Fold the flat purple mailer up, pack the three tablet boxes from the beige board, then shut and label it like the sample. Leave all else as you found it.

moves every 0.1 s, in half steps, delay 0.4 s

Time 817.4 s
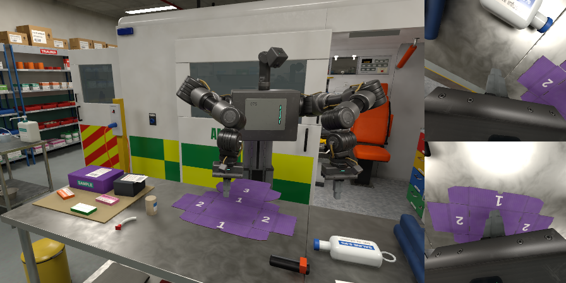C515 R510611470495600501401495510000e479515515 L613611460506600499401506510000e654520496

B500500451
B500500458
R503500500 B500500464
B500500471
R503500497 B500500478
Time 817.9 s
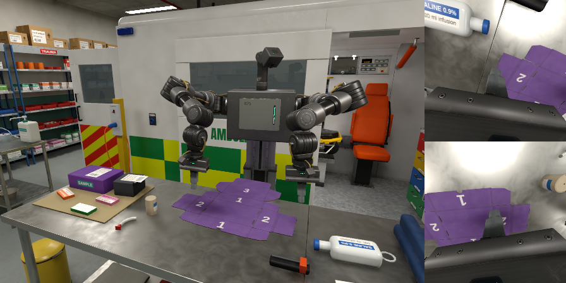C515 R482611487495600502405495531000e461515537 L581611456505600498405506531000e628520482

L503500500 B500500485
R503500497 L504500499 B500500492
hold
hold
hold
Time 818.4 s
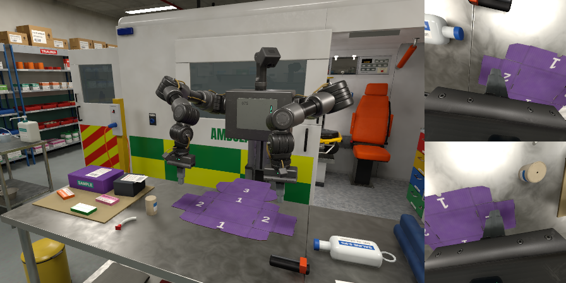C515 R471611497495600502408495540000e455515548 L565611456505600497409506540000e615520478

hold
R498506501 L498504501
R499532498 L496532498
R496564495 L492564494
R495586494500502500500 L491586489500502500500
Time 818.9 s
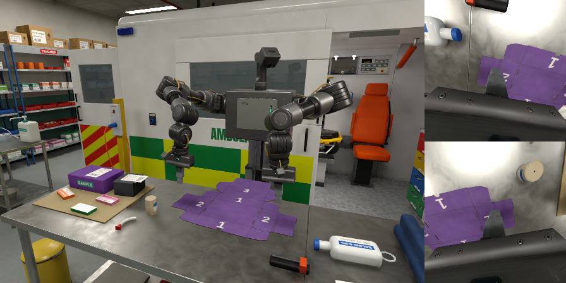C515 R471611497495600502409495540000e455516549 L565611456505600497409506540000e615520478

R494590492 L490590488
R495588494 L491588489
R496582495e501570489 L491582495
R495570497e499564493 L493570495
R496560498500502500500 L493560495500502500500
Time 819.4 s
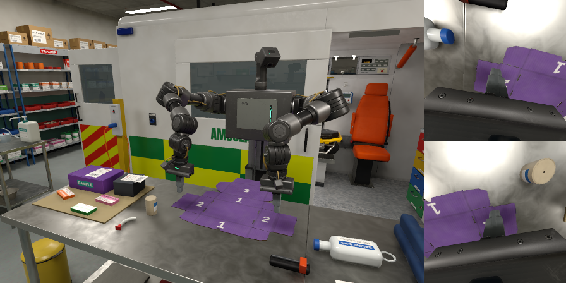C515 R470623497495600502409495541000e455523547 L564623455505600498409506541000e612526477

R497546497 L493546495
R499534498 L496534498
R500526500 L499526498
R502520499 L498522501
R502512499
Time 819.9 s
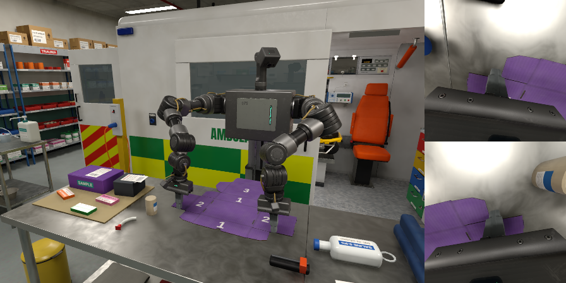C515 R469641496496600503409495542000e456538544 L562641453505600498409506542000e607540477

hold
L500502500
hold
hold
R507504496 L493504504
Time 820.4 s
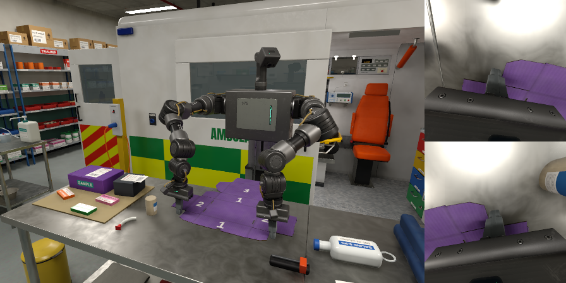C515 R469646495495600502409495542000e457543543 L561646453505600498409506542000e605545478

R513504494 L487504506
R516504492 L482506510
R515504493 L485506507
hold
R507502496 L491504502
R507496496 L491496502
R507486496 L491486502
R509474495 L490474503
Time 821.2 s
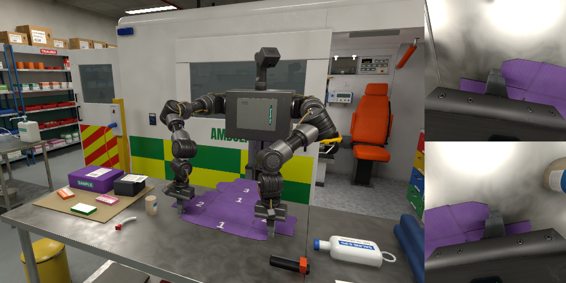C515 R470646494495600502409494542000e459543542 L560646454506600497409507542000e603545478

R512464495 L488466507
R519458495 L483458511
R519460495 L482460510
R498486501 L500486500
R479518509 L519518489
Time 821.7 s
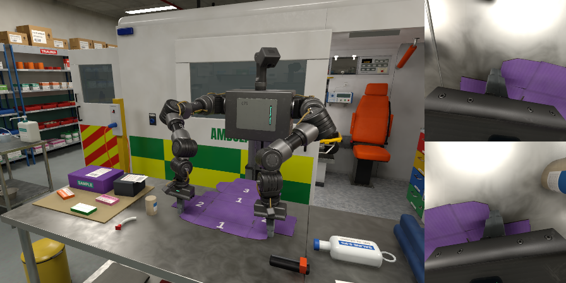C515 R470643494494600503409494542000e459540542 L559643454506600497409507542000e603542478

R475544510 L525544487
R488548505 L511548494
R506534498 L493534504
R516510494 L484514508
R519480492
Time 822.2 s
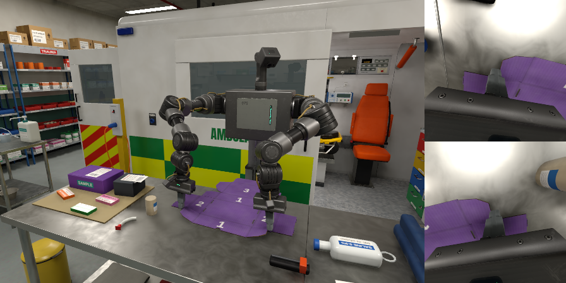C515 R470640495495600503409495542000e457540543 L560640453506600498409506542000e605542477

R518460493
R528446487497500497500
R538444484 L494500502
R547448479498500494500
R555458475498498494500
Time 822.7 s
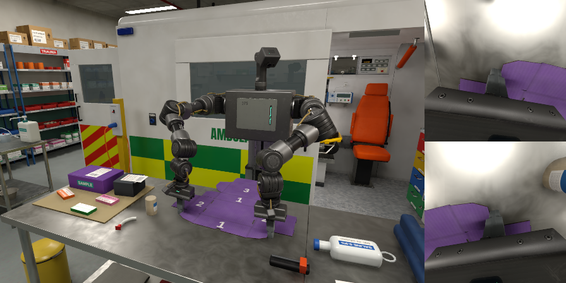C515 R471644494495600503409494542000e459541542 L559646454506600498409506542000e603545478

R561472473496500493500e528484484
R562484472496500493500e536490481
R561502470494500489500
R562520472493500485500
R556540474490500482500
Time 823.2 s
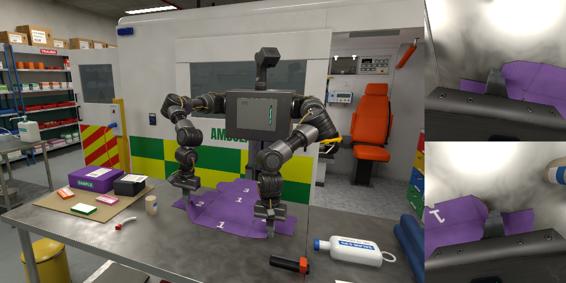C515 R480632490498600501409498542000e463534540 L559646454505600498409506542000e603545478

R545550479492500481500
R530550486493500482500
R521544491493500485500 L498496501
R512534495495500491500 L494480502
R504524499 L489460506e496466498
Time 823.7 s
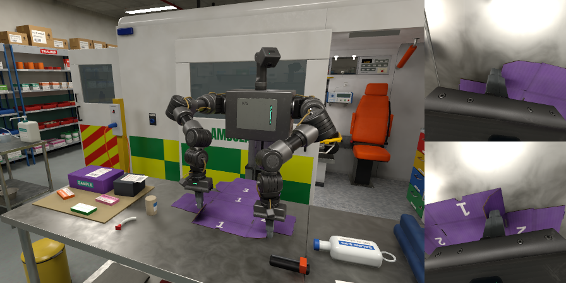C515 R495635483509600496410510542000e467540537 L559646454505600498409506542000e603545478

R503512500499500498500 L479446509
L469444516500500503500
L457450520501500504500
L448460522502500506500
L444472526504500505500
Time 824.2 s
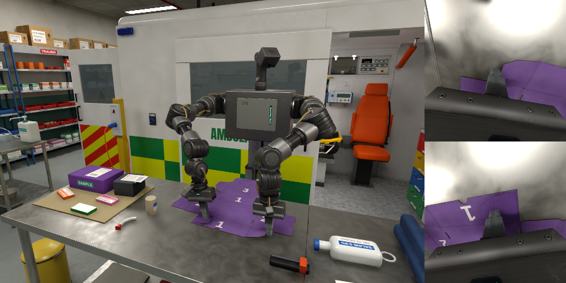C515 R498644481517598492411519541000e466547538 L557641455505600497409506542000e602540478

L438486528505500506500
L435506528506500511500
L436526527507500515500
L447542524507500518500
L454552520508500519500
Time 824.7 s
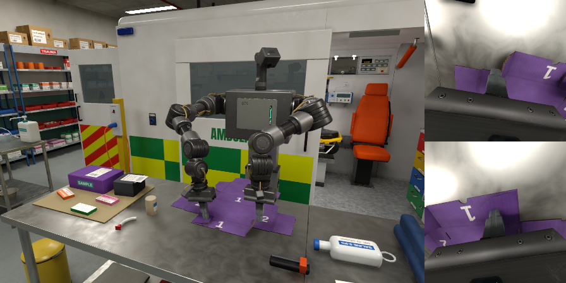C515 R498644481517598492411519541000e465547538 L547631460502600499409502542000e596535480

L469550513508500519500
L481544508508500516500
L490534503
L496526501
L497514500
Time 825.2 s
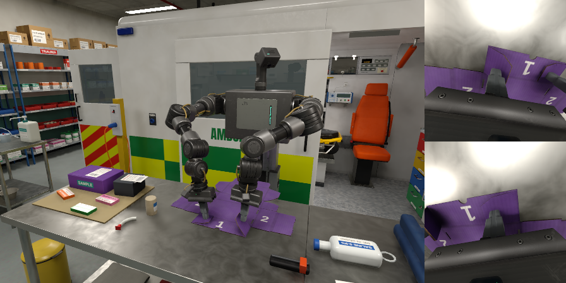C515 R498644481517598492411519541000e465547538 L533638466489599505410488542000e594545481

R501500502 L502502499
R497470503 L503470497
R491432505 L511432494
R475404510503500503500 L525402487497500497500
R463404528504500507500 L545404491498500494500
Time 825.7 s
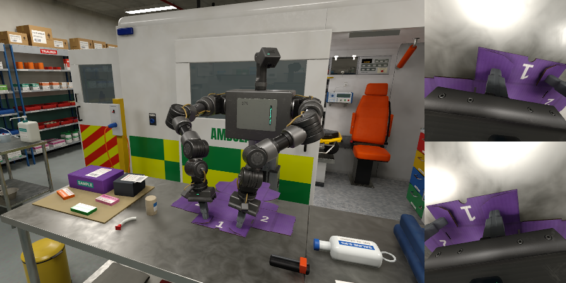C515 R498644481517598491411519541000e465547538 L531644467483598508411482542000e595549481

R464430563505500509500 L570430515495500491500e560438484
R471464597505500509500 L590464542495500491500e577454483
R482492619505500509500e434474552 L601490565497500490500
R489504624506500511500e449482545 L600504570497500490500
R495514622506500511500 L597516576495500488500
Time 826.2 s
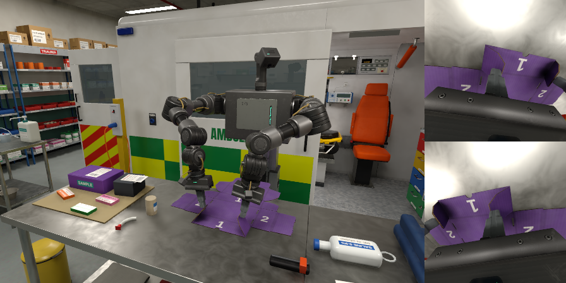C515 R495629483515599493410517541000e461536541 L536629465485599507411484542000e600538479

R499526623507500512500 L597528578495500488500
R499532621507500512500 L594530578495500488500
R499534621507500512500 L591532578496500485500
R500534619507500512500 L591532578496500485500
R500530612506500511500e496516501 L586530572495500488500e510514499
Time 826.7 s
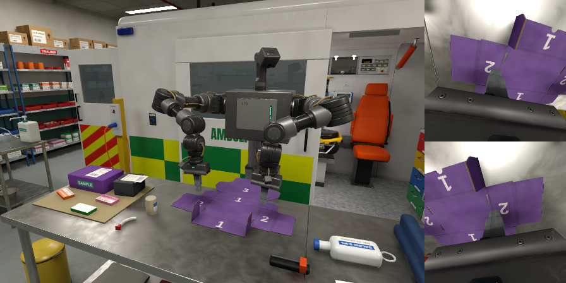C515 R490626513506600497409507542000e445530554 L560626481494600502410494542000e621532475

R500520575504500507500 L558520548496500493500e504512499
Le497504500
hold
R499500498 L499500498502500499500
hold
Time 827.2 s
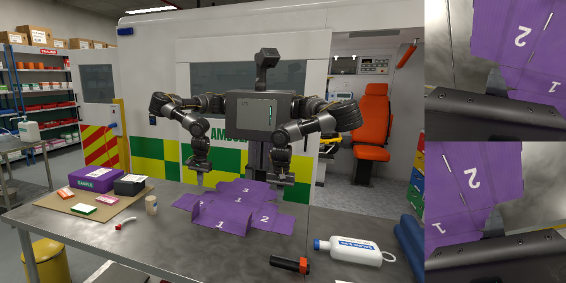C515 R490633539497600501409497542000e443534556 L580633497503600498409504542000e626536474

R500514503 L498514501
R500538503 L495538504
R499554506 L495556504
R497552503 L494552502
R498538501 L496538501
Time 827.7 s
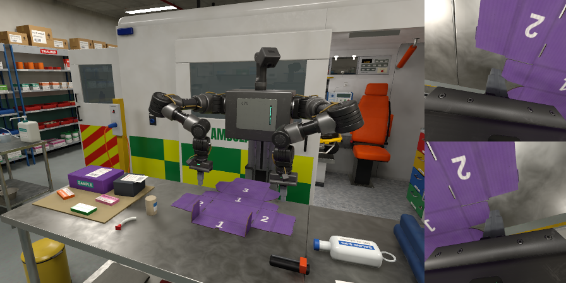C515 R490634543496600502409495542000e443534555 L583634500505600497409506542000e625537474

R501530502 L497528503
R507520502 L497520505
R512510495 L489510506
R516504492 L485506507
R518504490 L482506510
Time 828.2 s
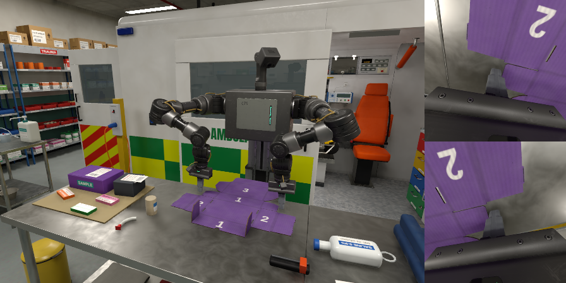C515 R489645543496600502409495542000e443544555 L582645500505600497409506542000e623546474

R512504493 L485506507
L487506506
R505500496 L490502503
R505490496 L490494503
R505480496 L488482505
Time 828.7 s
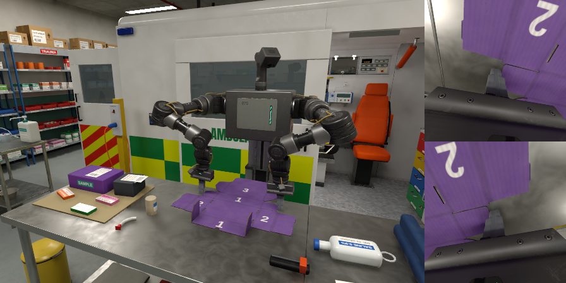C515 R492646543495600502409494542000e445545553 L581646501506600497410507542000e620547475

R509468495 L488470505
R515462496 L485460510
R520456493 L481456511
R510472497 L491472505
R487502506 L513502494e523496496
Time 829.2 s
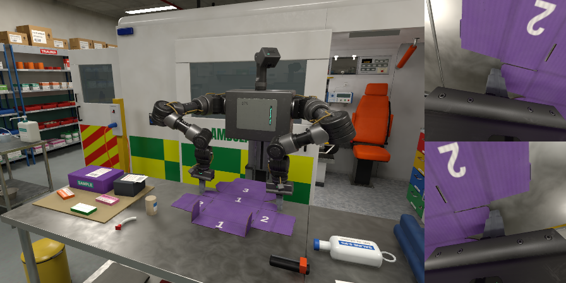C515 R492644542495600502409494542000e445543553 L580644501506600497409507542000e620545475

R473534512 L525532487501500502500
R479548509 L519548489
R498542501e507528496 L502542499
R513524494e518514485 L488524507
R518494490 L485506507
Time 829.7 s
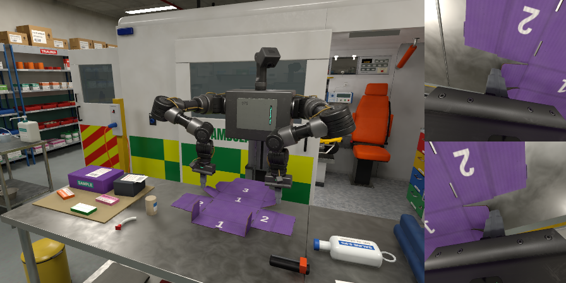C515 R492639543495600502409495542000e443540554 L581639502505600497409506542000e622542474

R518470493 L491500505
R521452491
R531444484500500497500
R543444480499500496500
R552452475498500494500
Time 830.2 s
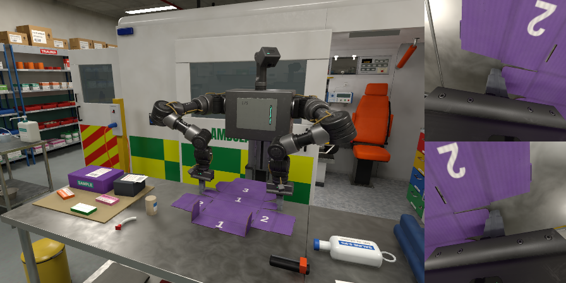C515 R492645542495600502409495542000e445543553 L581646501506600497410506542000e620547475

R558466473496500493500
R562478472496500493500
R562492472495500491500
R562510472494500487500
R558532473493500482500e514534488
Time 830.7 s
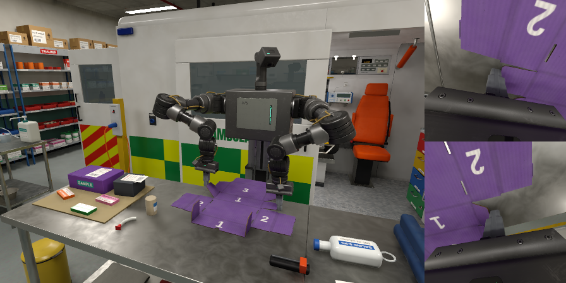C515 R499633539497600501409496542000e449535549 L580646502506600497410506542000e620547475

R550548476492500481500e502550496
R537552482490500482500e492558506
R527546488492500484500e479560515
R515536493494500487500 L497490503
R509530498496500493500 L494472505
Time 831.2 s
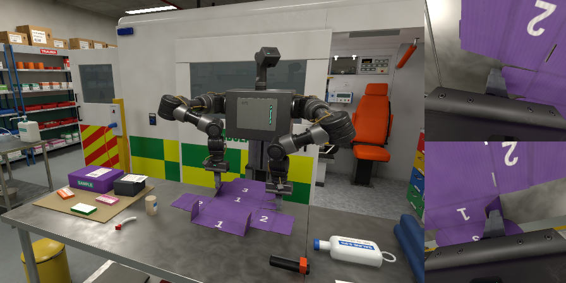C515 R515634532507600497410508542000e456539544 L580646502505600497410506542000e620547475

R504518499 L484452508
L473444512501500502500
L462448516501500504500
L453454521502500506500
L444466526502500506500
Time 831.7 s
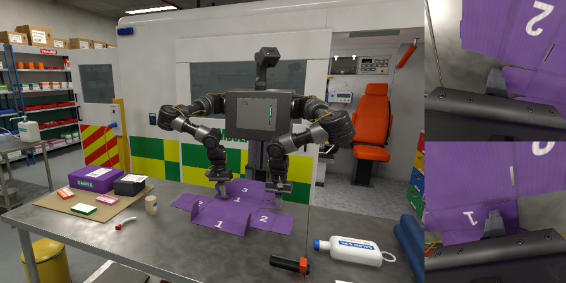C515 R519643529517598492411519542000e453549546 L579644502505600497409506542000e620545475

L438478528504500505500e452484508
L436496530505500509500e452496511
L435512528506500513500e467516507
L441532526508500516500
L451550523510500518500
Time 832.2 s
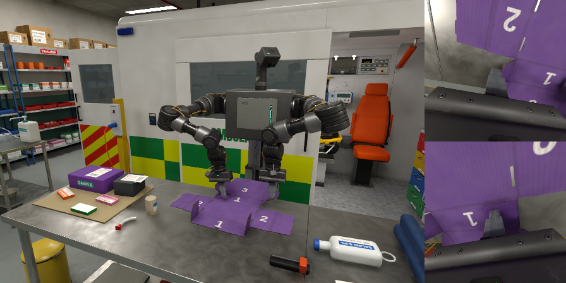C515 R520644529517598492411519542000e453549546 L569632507502600498409503542000e610536476

L463552515508500519500
L475548510507500518500
L485538507506500513500
L493530504504500507500
L498520501
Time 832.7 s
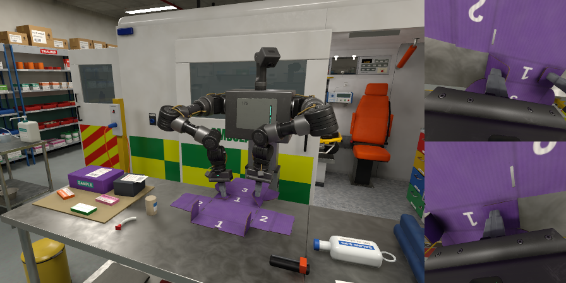C515 R520644529517598492411519542000e453549546 L555637514491599504410490542000e606545477

hold
R500486500 L502488499
R497452503 L505452496
R484416508501500502500 L515416490499500498500
R467400517502500506500e488448510 L533398486496500495500e525406492
